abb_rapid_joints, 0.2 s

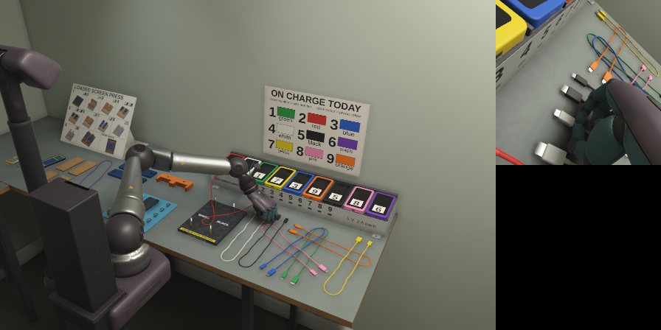R joints -33 79 -82 91 55 52 43, 557 -217 816, 0 0 -100, 1 -100 0, 0, tips 17 38 106, 19 53 107, 7 43 71, -10 40 63, -22 39 57. Torso joints 595. Base. Camera -621 -797 1802, 76 42 -49, 49 -87 0
MoveAbsJ [-32.6,79.3,-81.6,91.0,55.2,51.7,43.0], vmax, fine, tool0;
g_MoveTo 0.0;
Set_thumb [17.5,38.4,105.6];
Set_index [19.1,52.6,107.3];
Set_middle [6.6,43.3,70.6];
Set_ring [-9.7,40.4,62.8];
Set_little [-21.6,39.3,56.9];
Set_torso [594.7];
Set_base [0.0,0.0,0.0];

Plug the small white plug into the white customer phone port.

MoveAbsJ [-33.1,77.8,-83.0,91.0,53.8,53.2,42.7], vmax, fine, tool0;
Set_thumb [18.5,44.9,102.1];
Set_index [20.1,46.0,103.8];
Set_middle [6.6,43.3,69.8];
Set_ring [-9.7,41.4,62.1];
Set_little [-20.6,40.2,56.0];
